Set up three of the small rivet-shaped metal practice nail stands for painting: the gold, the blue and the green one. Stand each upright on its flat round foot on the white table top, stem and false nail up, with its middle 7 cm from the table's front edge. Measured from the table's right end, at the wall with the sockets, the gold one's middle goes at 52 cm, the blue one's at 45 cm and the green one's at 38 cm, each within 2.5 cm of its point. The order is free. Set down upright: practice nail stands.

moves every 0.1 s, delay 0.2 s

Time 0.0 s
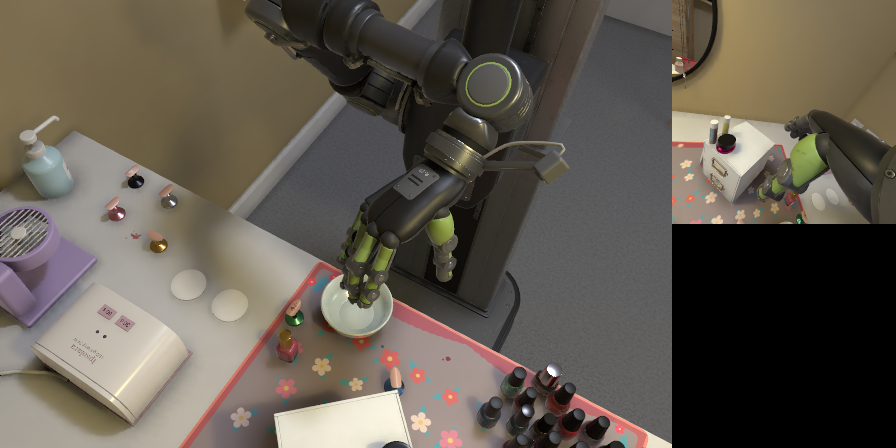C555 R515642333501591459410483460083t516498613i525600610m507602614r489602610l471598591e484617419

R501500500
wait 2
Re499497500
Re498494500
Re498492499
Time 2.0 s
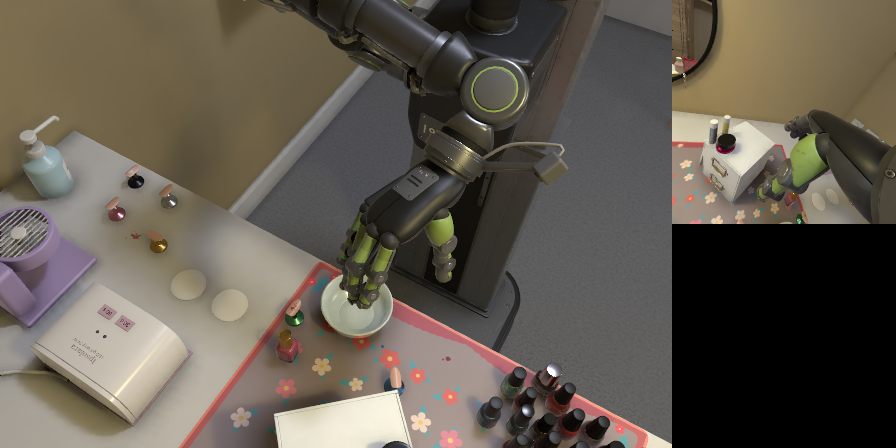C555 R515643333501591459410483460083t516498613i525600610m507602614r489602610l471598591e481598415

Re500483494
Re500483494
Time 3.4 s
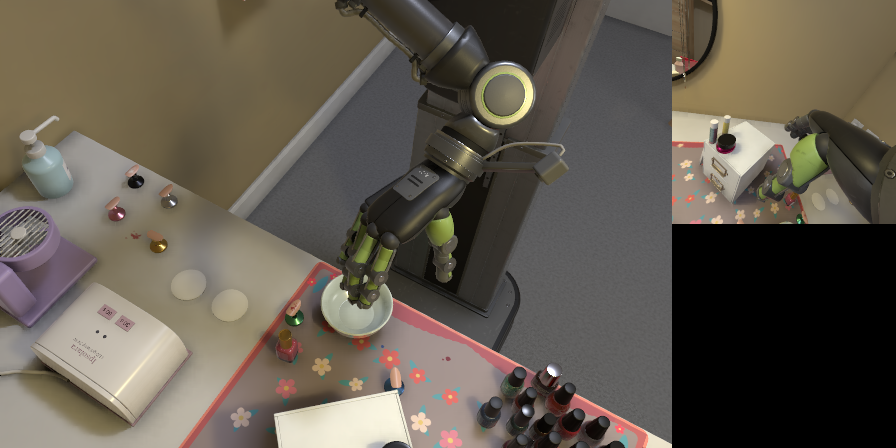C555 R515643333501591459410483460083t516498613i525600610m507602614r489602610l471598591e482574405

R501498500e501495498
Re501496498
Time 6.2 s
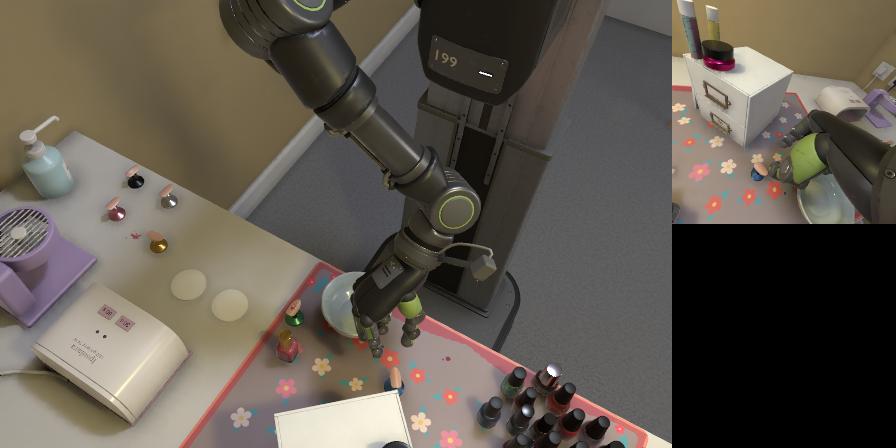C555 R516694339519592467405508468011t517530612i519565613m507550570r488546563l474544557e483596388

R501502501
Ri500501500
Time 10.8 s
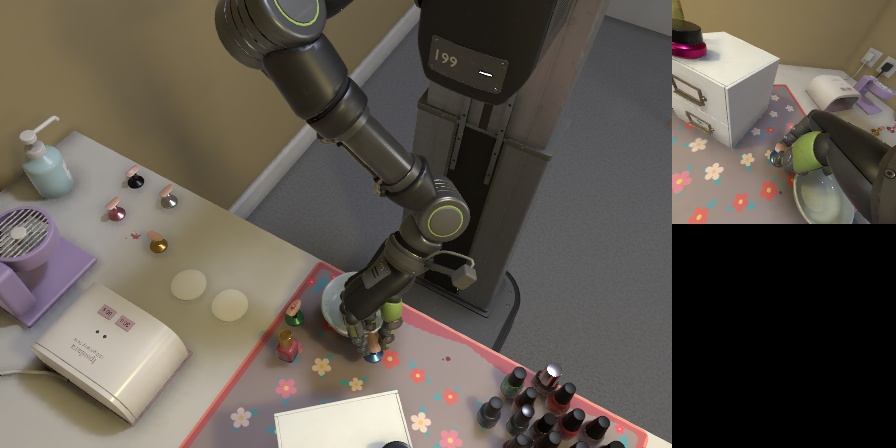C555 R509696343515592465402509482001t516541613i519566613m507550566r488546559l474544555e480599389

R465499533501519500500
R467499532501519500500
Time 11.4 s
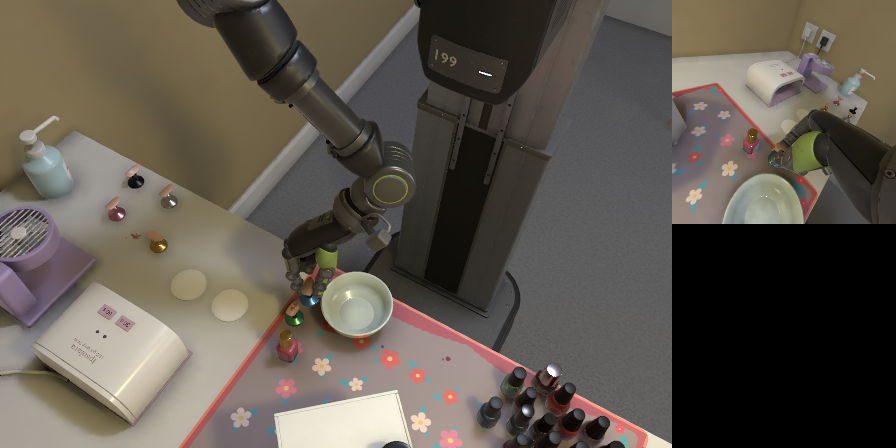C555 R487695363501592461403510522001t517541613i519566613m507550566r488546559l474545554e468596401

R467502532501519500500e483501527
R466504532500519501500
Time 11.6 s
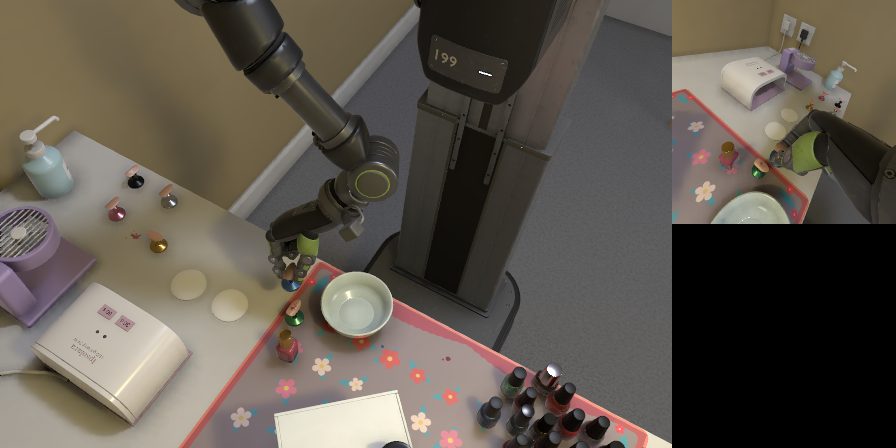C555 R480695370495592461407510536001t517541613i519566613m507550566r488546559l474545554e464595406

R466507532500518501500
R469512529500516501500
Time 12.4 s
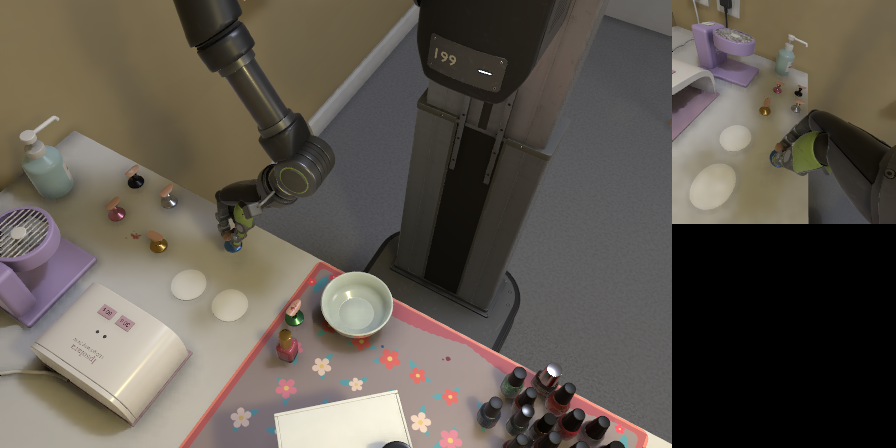C555 R456706392480592468431510572001t517541613i519566613m507550566r488546559l474545554e455600420

R501510500t500503500i500497500
Rt500501500i500499500
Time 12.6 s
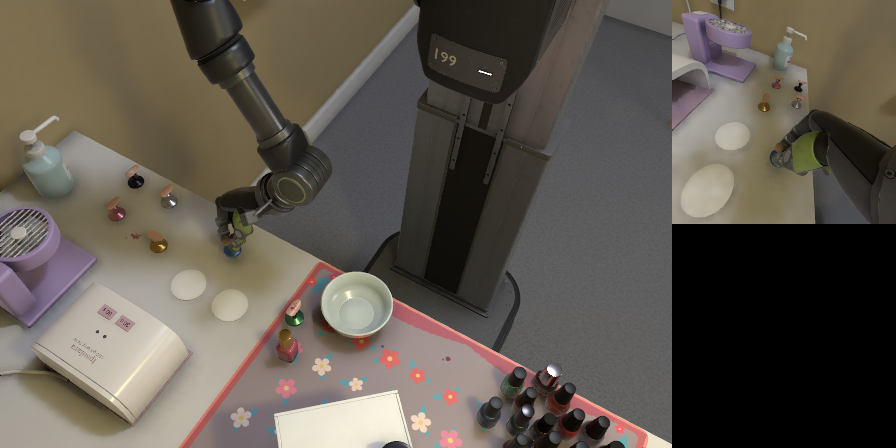C555 R456709392479592468432510573001t517541613i519566613m507550566r488546559l474545554e456603418

R501501500t500499500i500501500
hold
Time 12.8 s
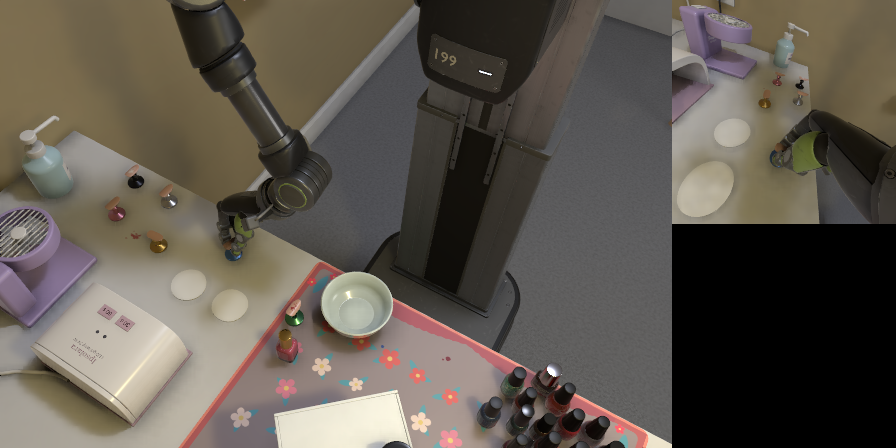C555 R456712392479592468432510573001t517540614i519566613m507550566r488546559l474545554e456605417

Rt500498499i500502500
Rt500497499i499503500
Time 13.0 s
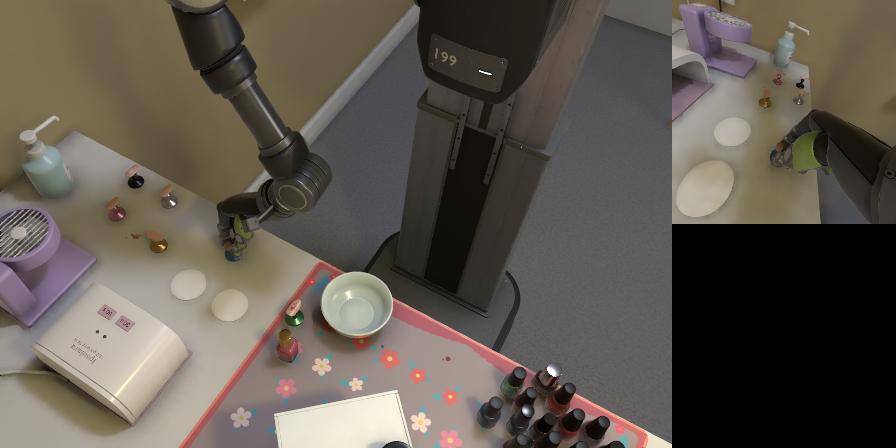C555 R456713392479592468432510573002t516540614i519566613m507550566r488546559l474545554e456605417

Rt500492500i499506501m500500501r500500501l500500501
Rt500488500i499507500m500500502r500500502l500499502
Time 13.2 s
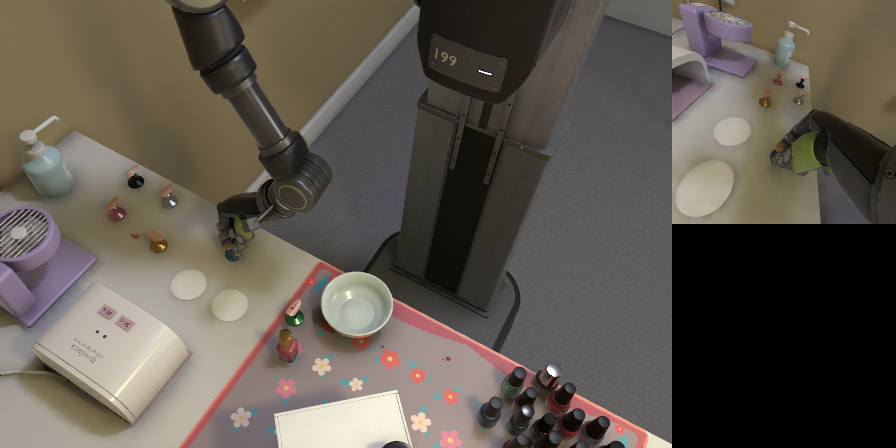C555 R456713392479592468432510573003t516539614i519567613m507550566r488546559l474545554e456606417

Ri499505500m500499503r500500503l500499503
Ri500502500r500500503
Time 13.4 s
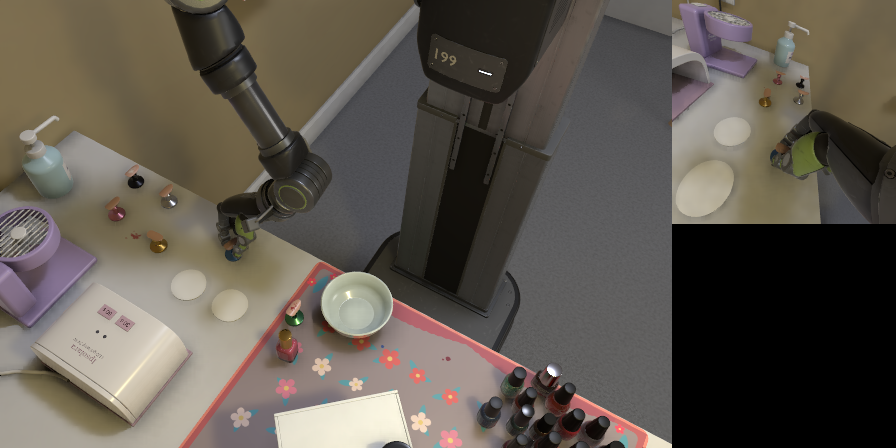C555 R456713392479592468432510573007t516536613i518570613m507550566r488546559l474545554e456606417

Ri500500501m500500502l500500502
hold
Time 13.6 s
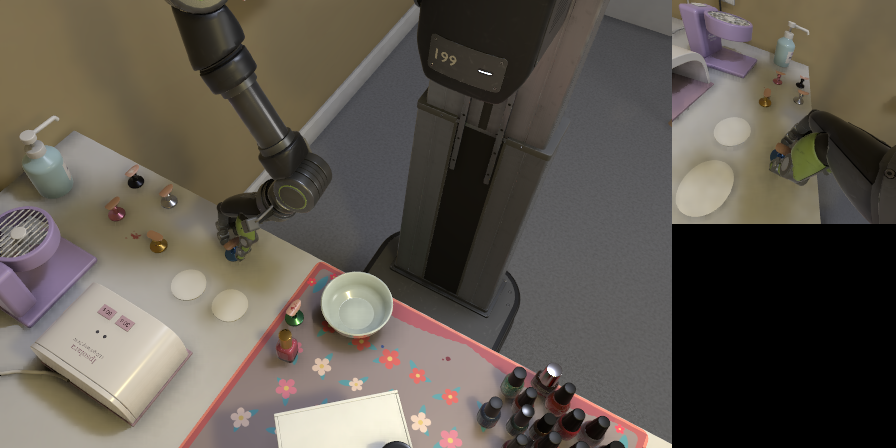C555 R456713392479592468432510573016t516529613i518574613m507550568r488546561l474544556e456606417

Rm500501501r500500501
Rm500500501
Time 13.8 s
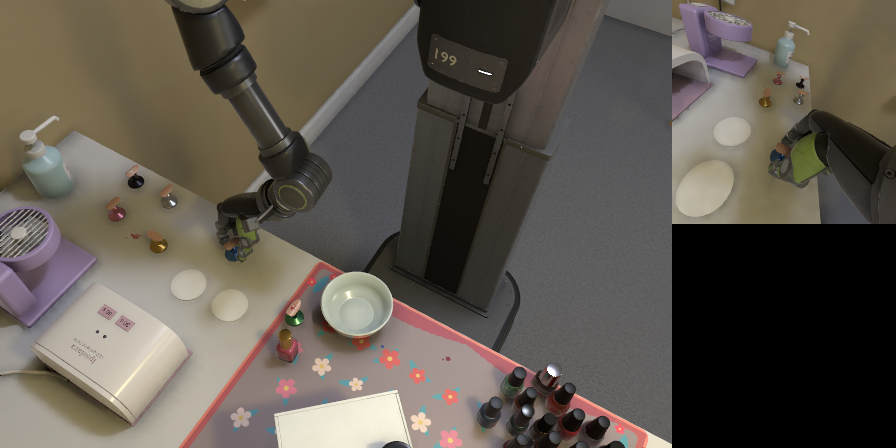C555 R456713392479592468432510573019t516527613i518575613m507549569r488546563l474544557e456606417

Rm500500501
hold
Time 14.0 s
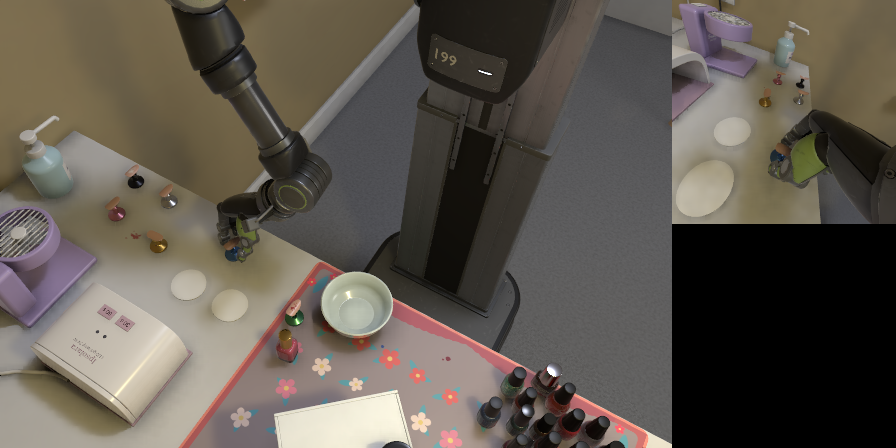C555 R456713392479592468432510573018t516527613i518572613m507550570r488546563l474544558e456605417

R502496501
R503490502
R503483504500502501500
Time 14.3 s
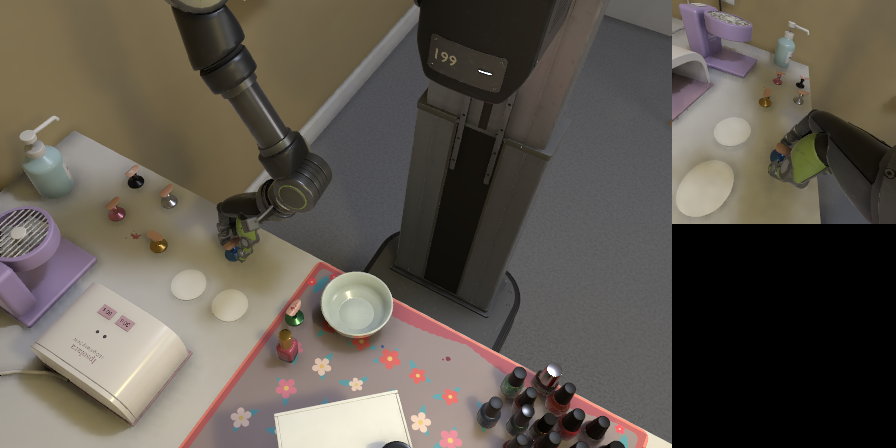C555 R456713392479592468432510573018t516527613i518572613m507550571r488546563l474544558e456605417

R503478505500505502500
R501479504499509503500
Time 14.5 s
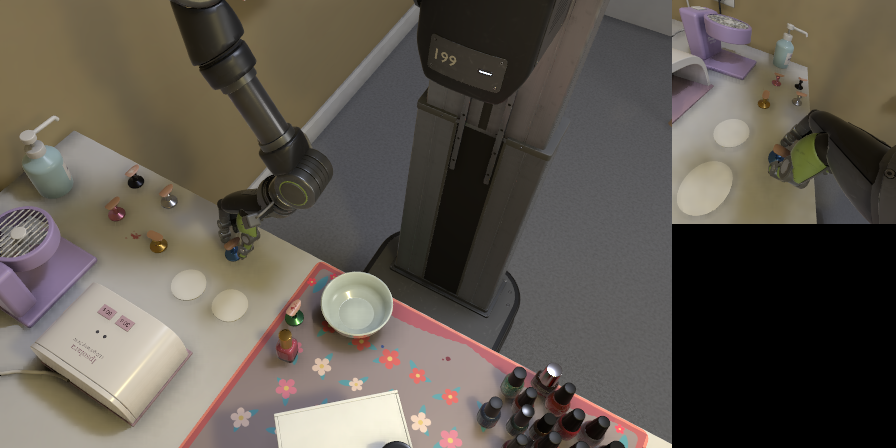C555 R456710393479592468432510573018t516527613i518572613m507550571r488546563l474544558e456604418

R495485503499515504500
R490492501499518505500
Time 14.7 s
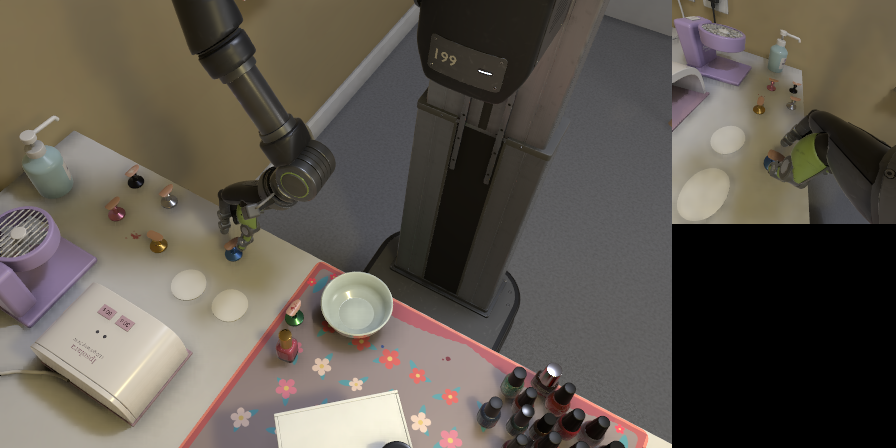C555 R457706394476592469435509576018t516527613i518572613m507550571r488546563l474544558e455602420

R488497499498519506500
R488499499498519506500
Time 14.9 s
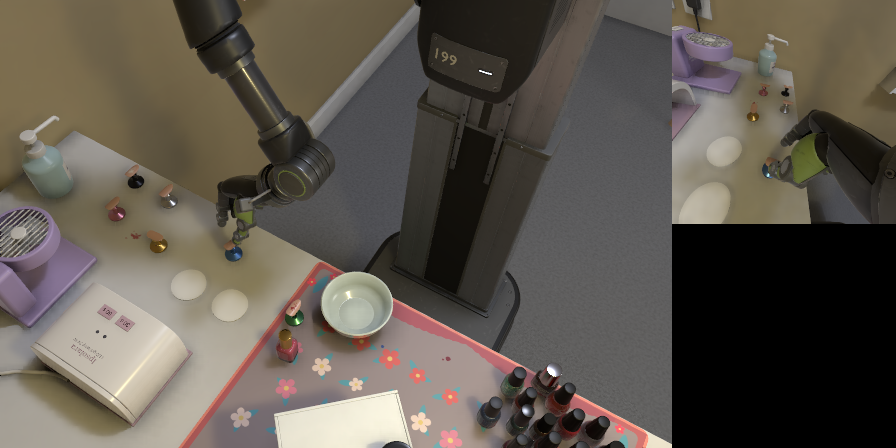C555 R455703394470591471444508583018t516527613i518572613m507550571r488546563l474544558e455600421

R488499499499519506500
R489499499499519506500
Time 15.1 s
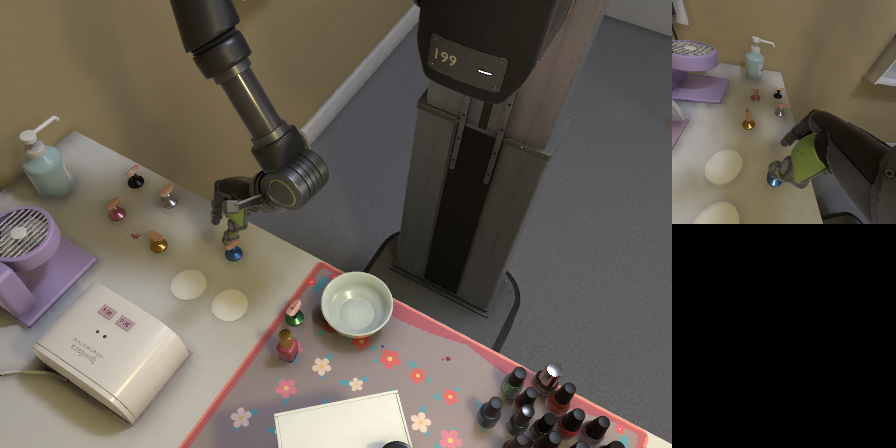C555 R452703394463589474456507589018t516527613i518572613m507550571r488546563l474544558e455601420

R489498499499519506500
R489498499498519506500
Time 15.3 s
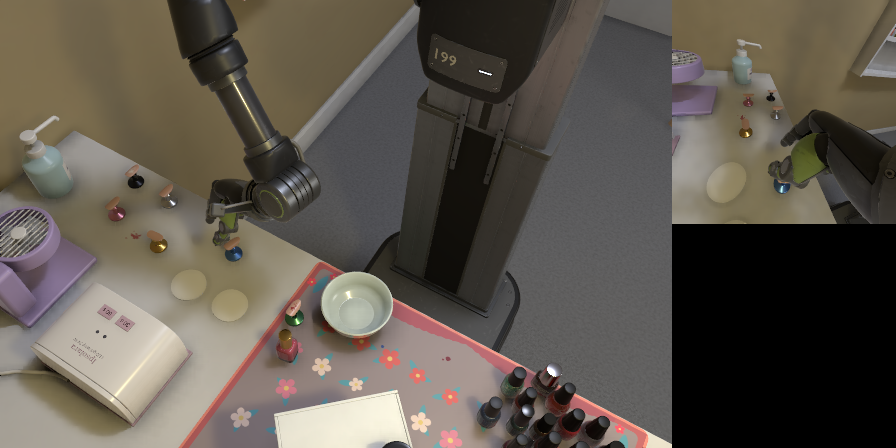C555 R449702394456587480468506595018t516527613i518572613m507550571r488546563l474544558e456603419

R488499499498518505500
R488499499498518505500
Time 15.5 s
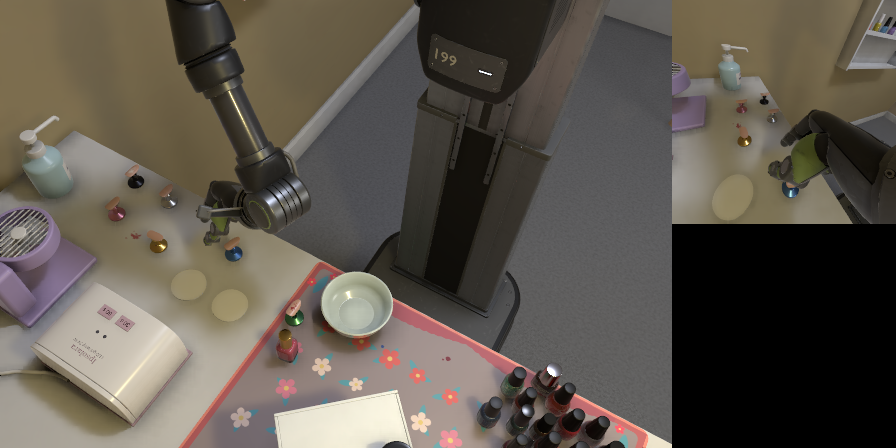C555 R446702394450585486482506598018t516527613i518572613m507550571r488546563l474544558e456604418

R488499499499519506500
R487499499499519506500
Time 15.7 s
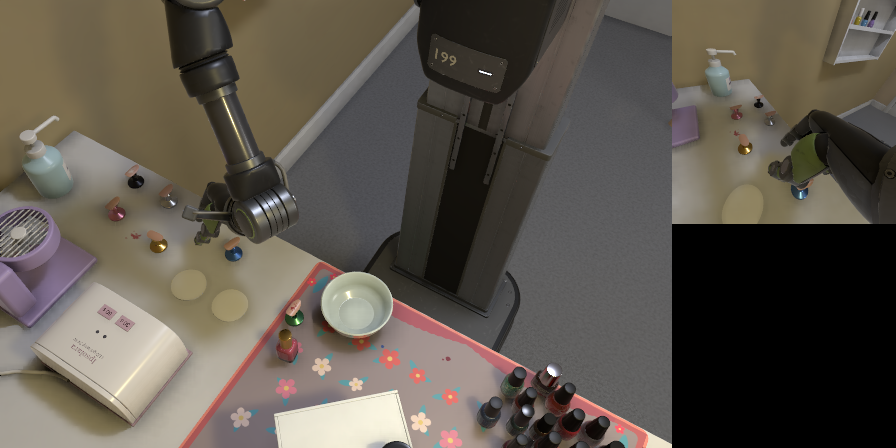C555 R443702394445583491494507600018t516527613i518572613m507550571r488546563l474544558e456606417

R487499499498518506500
R486498499498518506500
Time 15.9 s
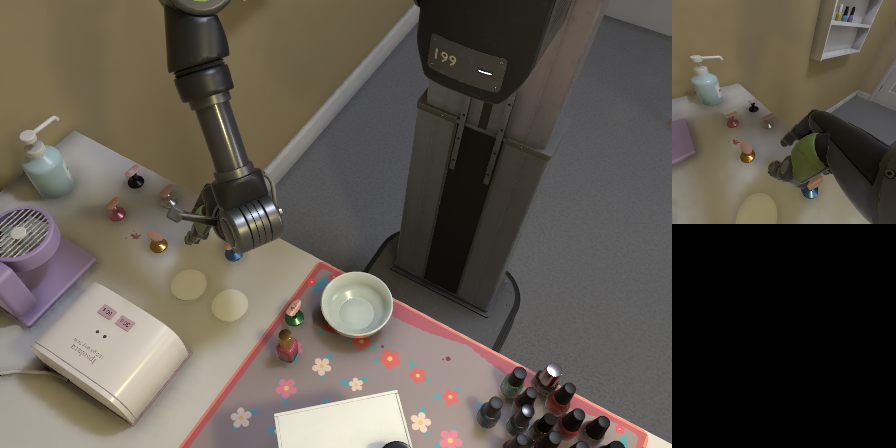C555 R441702394441581499508507599018t516527613i518572613m507550571r488546563l474544558e457607416

R485498499499518505500
R488498498499514504500
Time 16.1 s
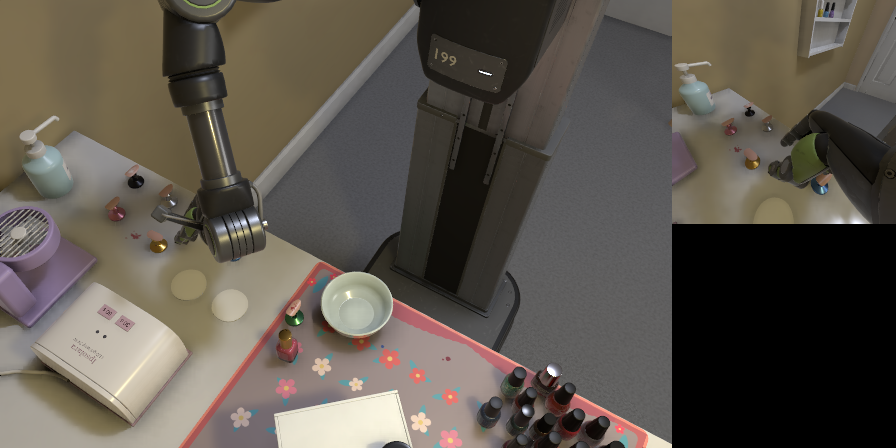C555 R438702394438578506521509597018t516527613i518572613m507550571r488546563l474544558e457609415

R494499500499507502500
hold
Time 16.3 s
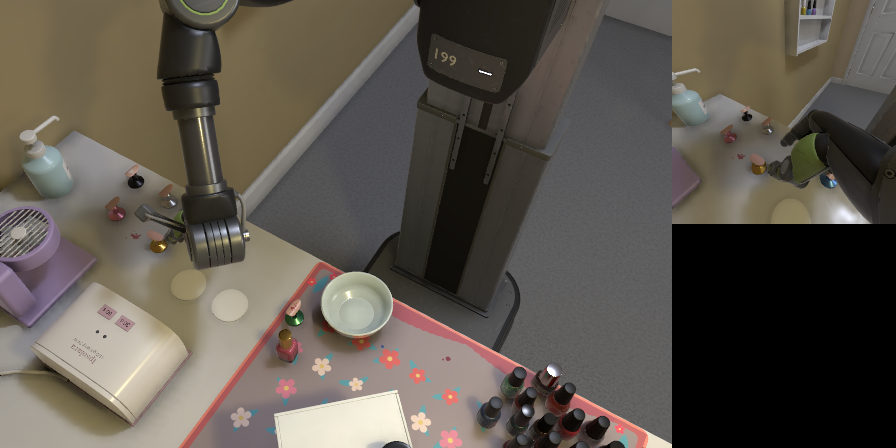C555 R435702394437576512530511595018t516527613i518572613m507550571r488546563l474544558e457610414

hold
R501499500
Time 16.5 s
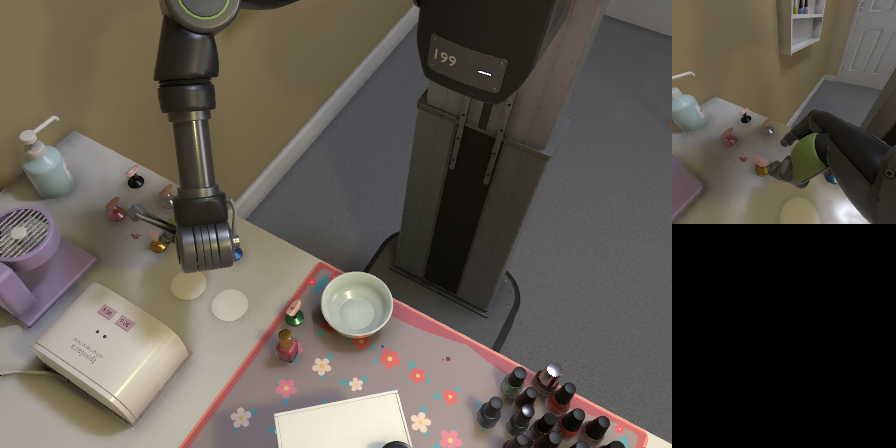C555 R433702394436576515536512593018t516527613i518572613m507550571r488546563l474544558e458611413

R500500500
R494506501
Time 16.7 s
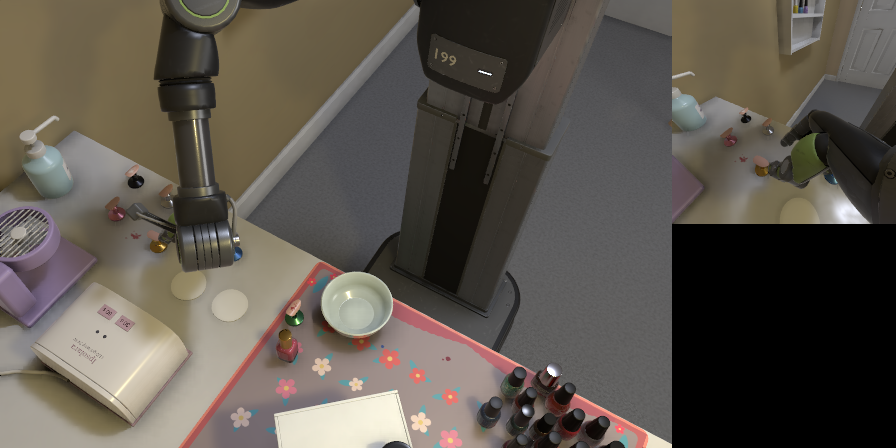C555 R433701394436576515536512593018t516527613i518572613m507550571r488546563l474544558e458611413

R489512503
R486516504
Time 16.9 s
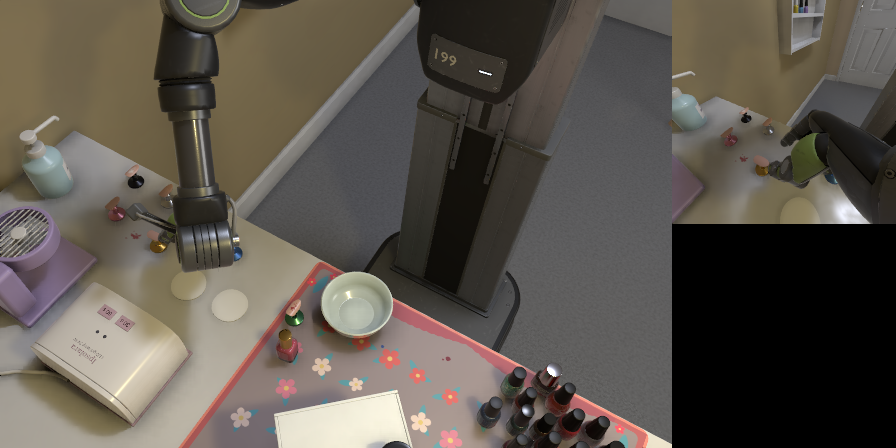C555 R433702394436576515536512593018t516527613i518572613m507550571r488546563l474544558e458611413

R486517503
R488515503
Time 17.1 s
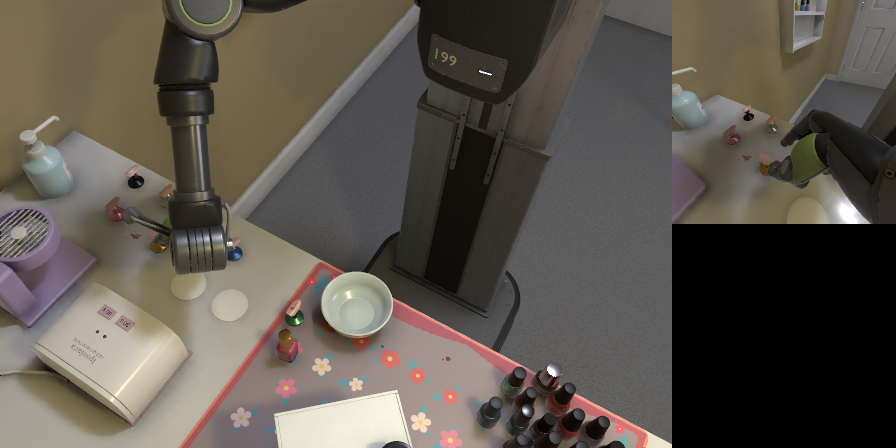C555 R430705395436575515536512593018t516527613i518572613m507550571r488546563l474544558e458613413

R491512503
R493508502
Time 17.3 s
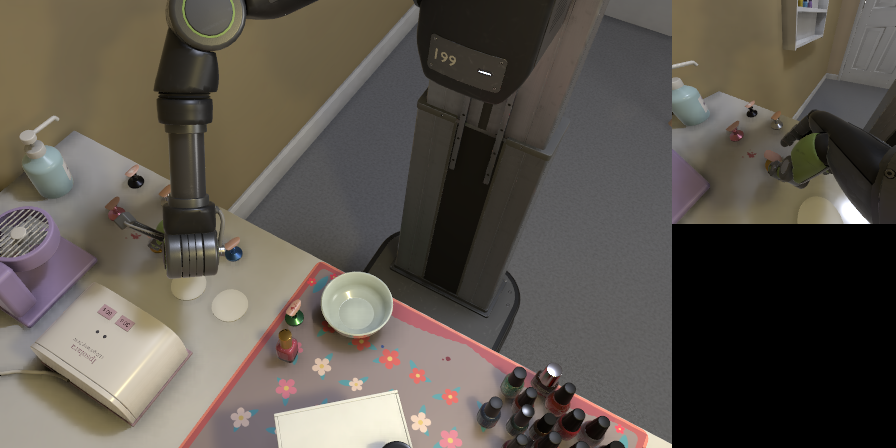C555 R427709396436576515536512593018t516527613i518572613m507550571r488546563l474544558e458616412

R496506501
R498502500
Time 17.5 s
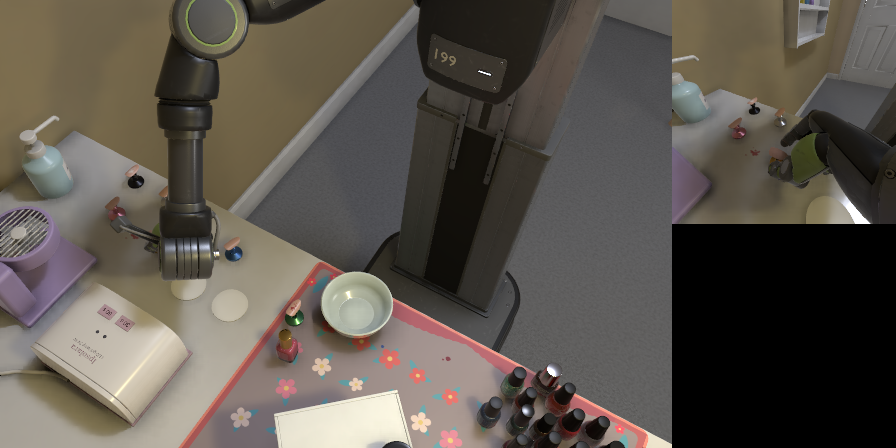C555 R425711396436576515536512593018t516527613i518572613m507550571r488546563l474544558e459618412

R500500500
hold
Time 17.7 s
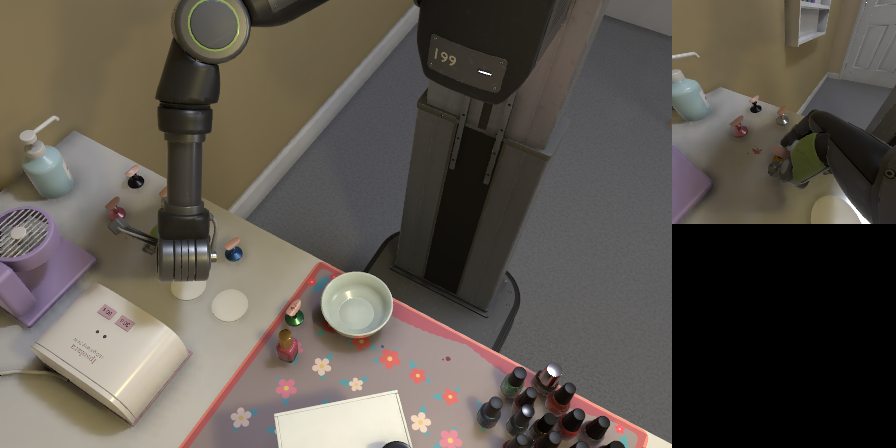C555 R424713396436576515536512593018t516527613i518572613m507550571r488546563l474544558e459620411

Rt500502500i500497500
Rt500508500i501491499
Rt500511500i501490499
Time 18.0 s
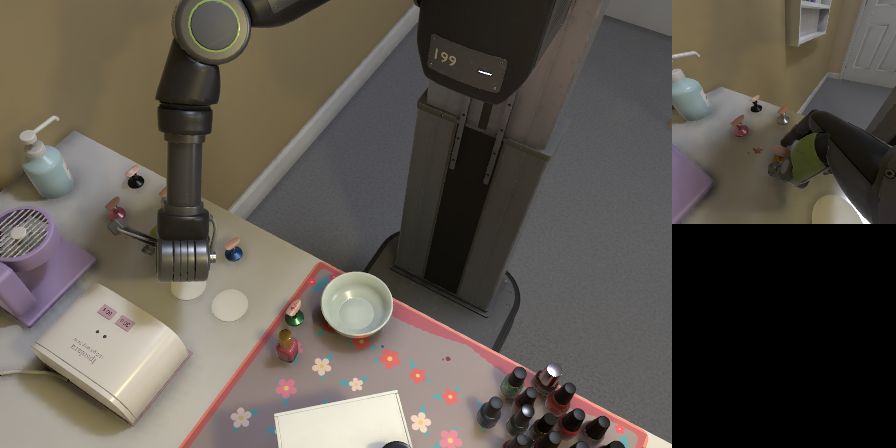C555 R424713396436576515536512593018t516527613i518572613m507550571r488546563l474544558e460620411

Rt500511500i501496499
Rt500504500i501497499
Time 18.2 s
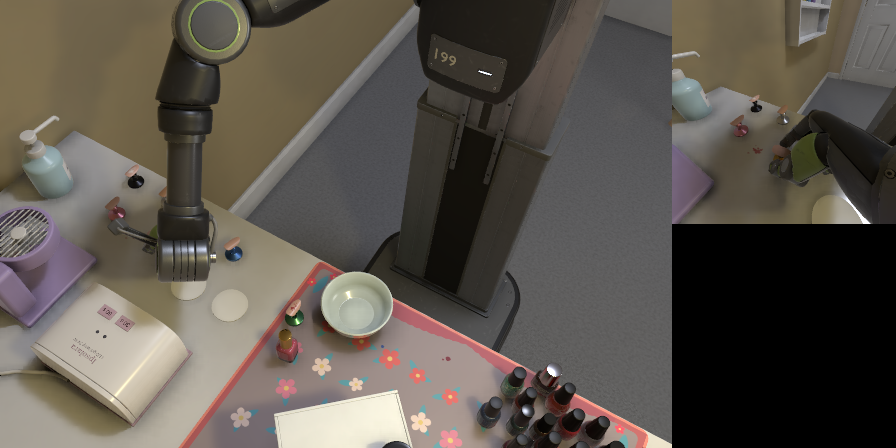C555 R424713396436576515536512593011t516531613i519566613m507550571r488546563l474544558e460620411

Rt500500499i500499500
Rt501503498i500496499m500500499r500500499l500500499
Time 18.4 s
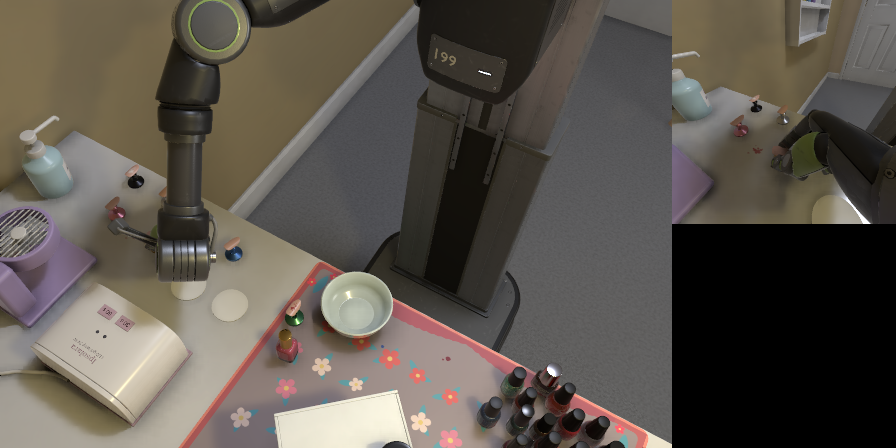C555 R424713396436576515536512593005t516536613i519563612m507550571r488546563l474544558e460620411

Rt501505498i500498499m500500498r500500498l500500498
Rt501506499i501497499m500500497
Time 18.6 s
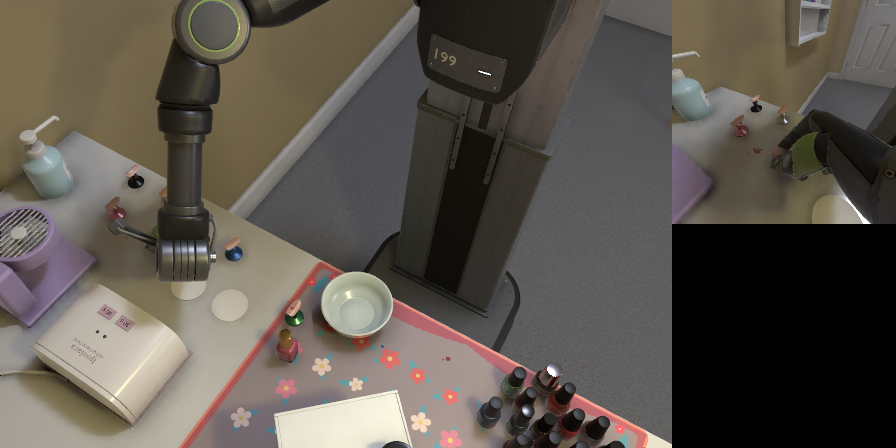C555 R424713396436576515536512593004t516535613i519562612m507550571r488546563l474544558e460620411

R501495501r500500498l501500498
R501491501m500500498r500500498
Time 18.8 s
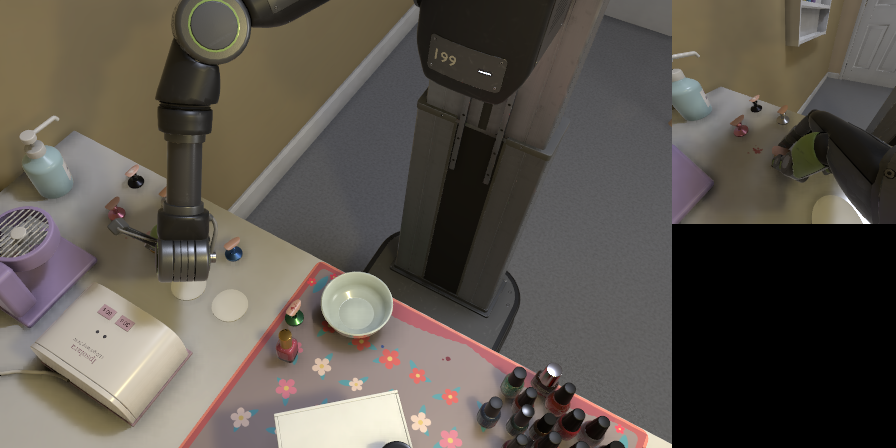C555 R424713396436576515536512593003t516536613i519561612m507550569r488546562l474544556e460620411

R501484500t500503499i500496499m500500498r500500498
R501480500
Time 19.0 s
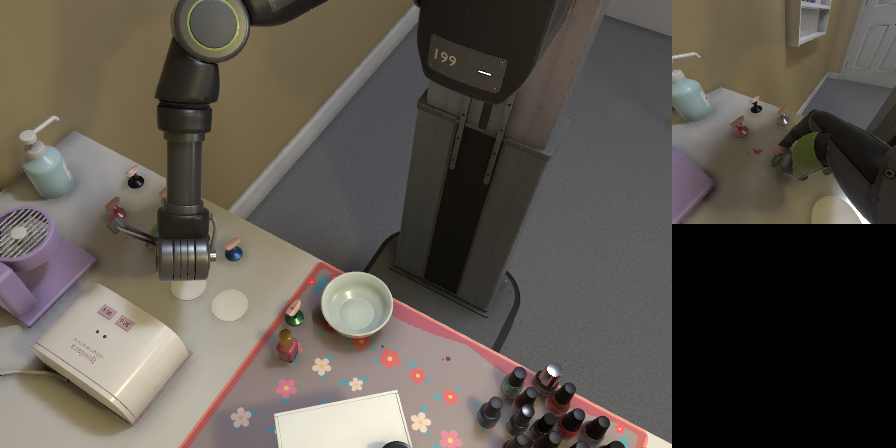C555 R424712396436576515536512593003t516537613i520562612m507550568r488546561l474544556e459619412

R501479500
R501481500
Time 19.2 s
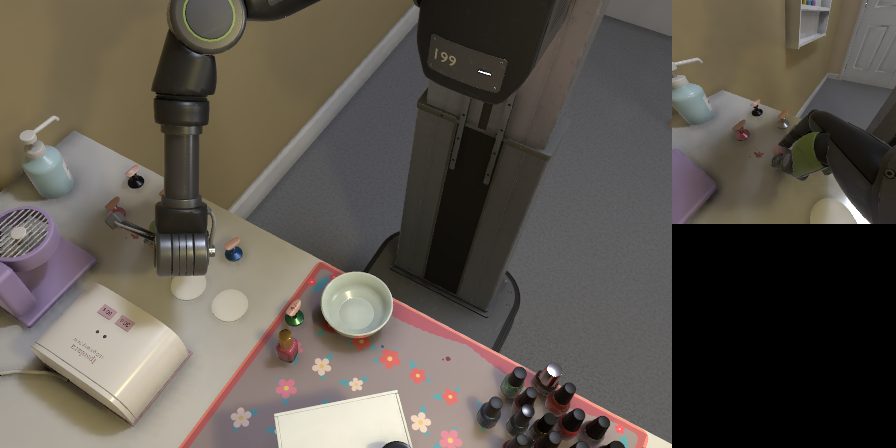C555 R424708396436576515535512593003t516537613i519562612m507550566r488546560l475544555e458617413

R501487500
hold
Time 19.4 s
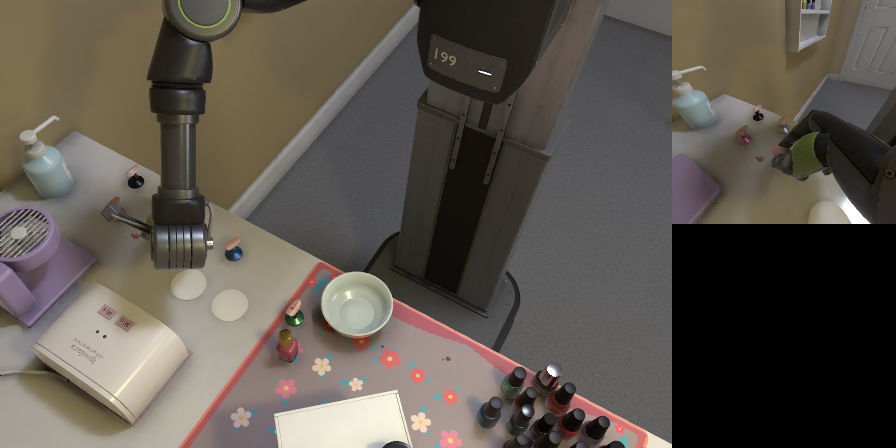C555 R424704396436576515535512593003t516537613i519562612m507550566r488546560l475544555e457614414

Rt502504499
hold
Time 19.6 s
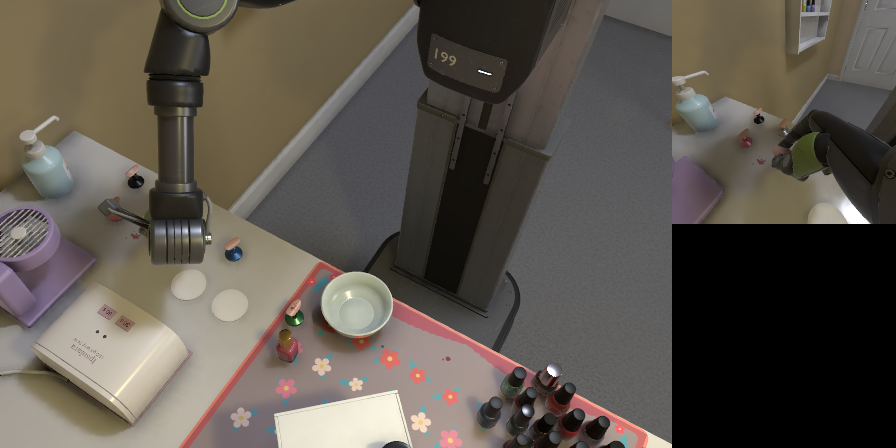C555 R424702396436576514535512593003t516537613i519562612m507550566r488546560l475544555e457612415

hold
R510494498500495500500
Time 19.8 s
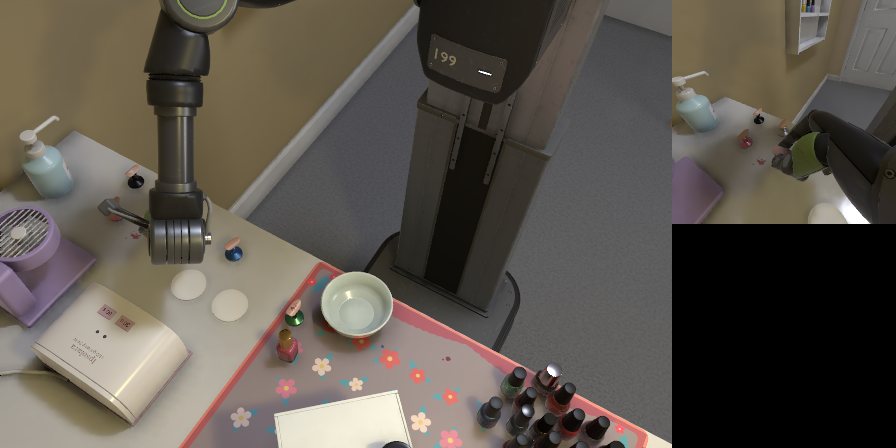C555 R424702396436576515536512593003t516537613i519562612m507550566r488546560l475544555e457612415

R519490496500490500500
R527490494500486501500e498489505
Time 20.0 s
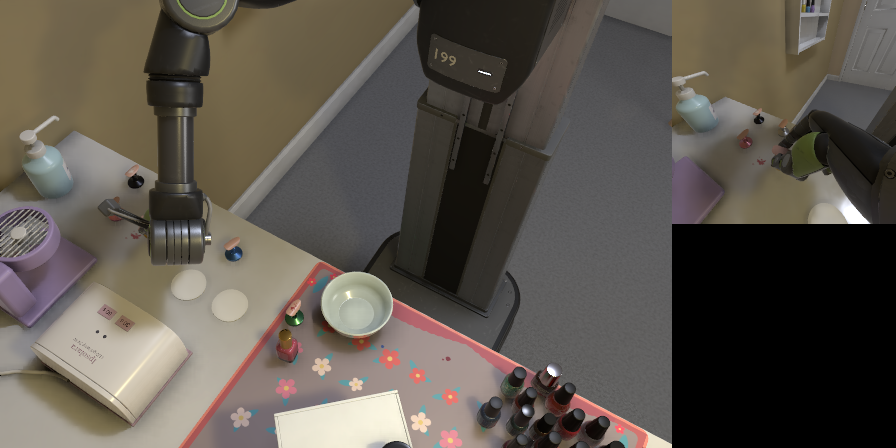C555 R424702396436576514535512593003t517537613i519562612m507550566r488546560l475544555e457612415

R530493494500483501500
R531496493500482500500
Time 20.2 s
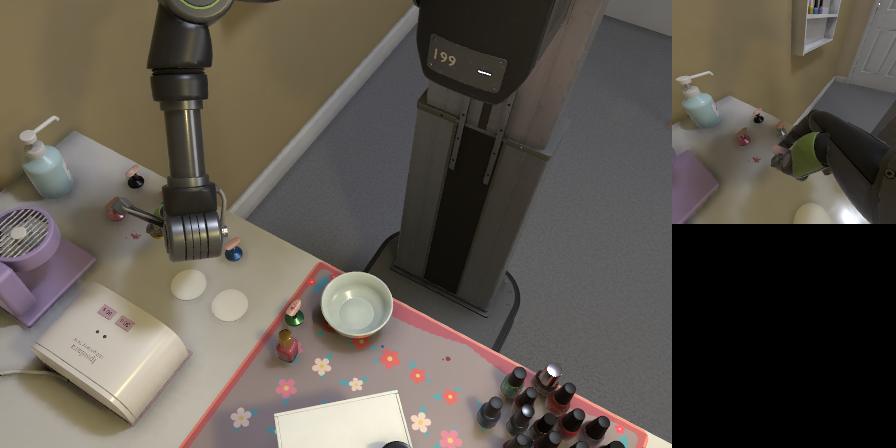C555 R428700395435576509527512596003t517537613i519562612m507550566r488546560l475544555e456609416

R530497493501482500500
R529499493501482500500
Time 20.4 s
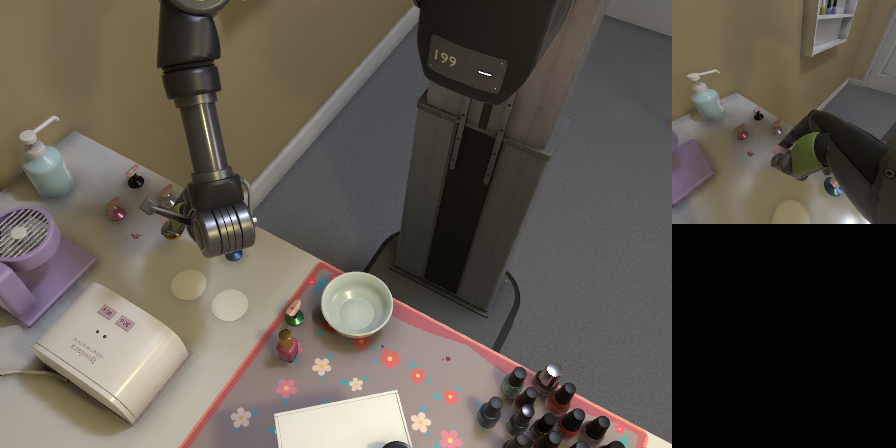C555 R435699393434575500514512598003t517537613i519562612m507550566r488546560l475544555e456608417

R528499493500481500500
R527499494500481500500
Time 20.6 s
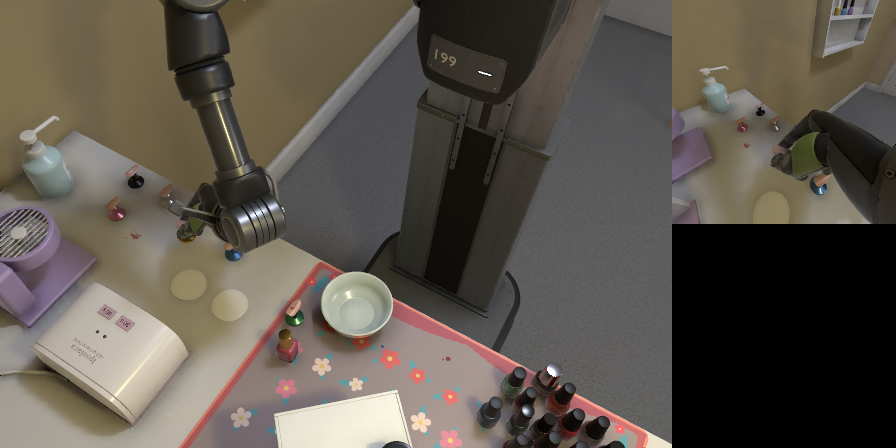C555 R441698392435575492501512599003t517537613i519562612m507550566r488546560l475544555e457606415

R527500494500482500500
R527500494500482500500
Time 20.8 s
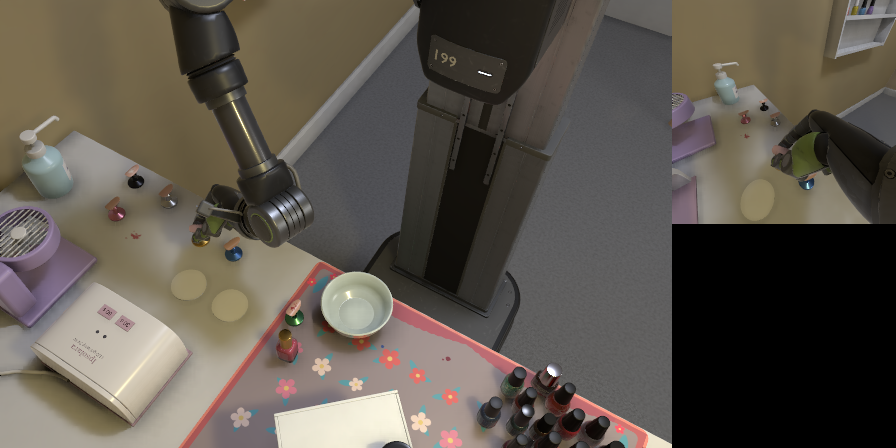C555 R446698390436575483487512598003t517537613i519562612m507550566r488546560l475544555e458605414

R527501494500482500500
R527501493500481500500
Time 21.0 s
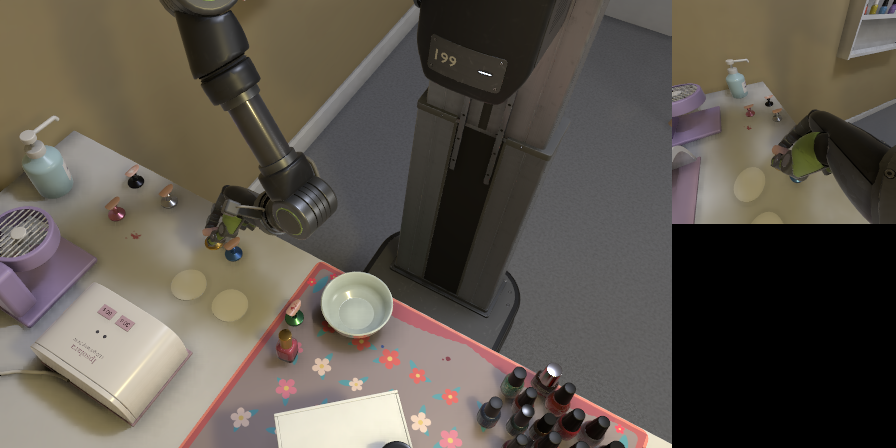C555 R452698388439575475475512596003t517537613i519562612m507550566r488546560l475544555e459604412

R528503493500481500500
R528507493500481500500
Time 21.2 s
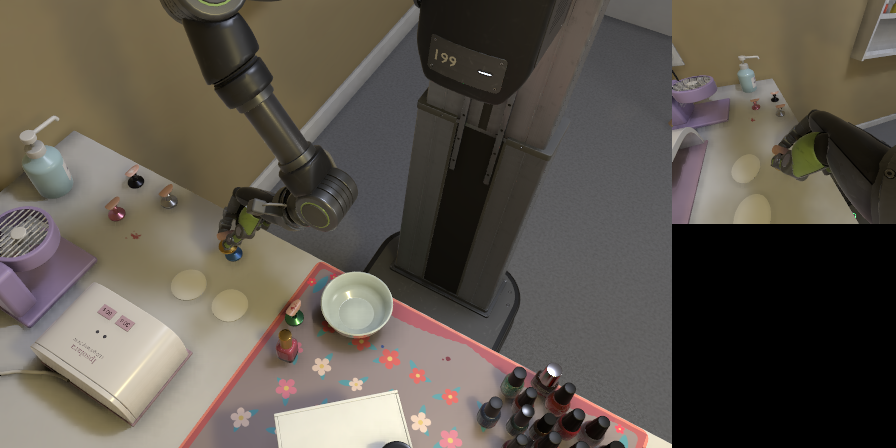C555 R457699387443575467462512592003t517537613i519562612m507550566r488546560l475544555e460604409

R527512493500482500500
R521518495500484500500
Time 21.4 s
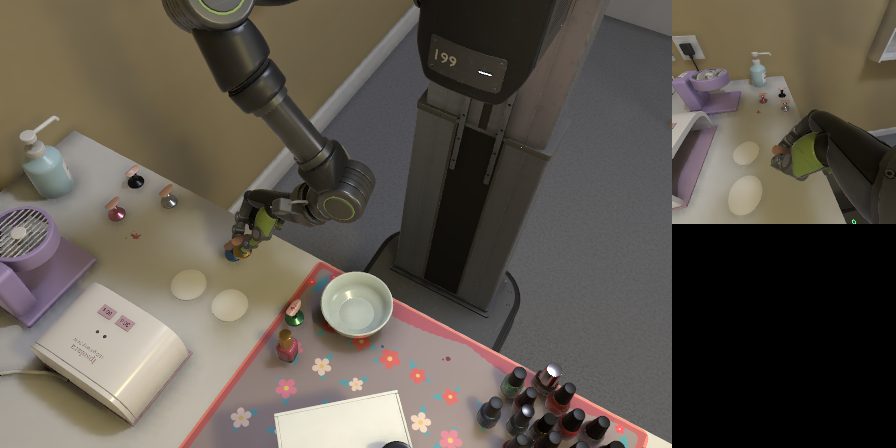C555 R462699386447575461452512587003t517537613i519562612m507550566r488546560l475544555e462605406

R514522497500488499500
R507522499500493500500
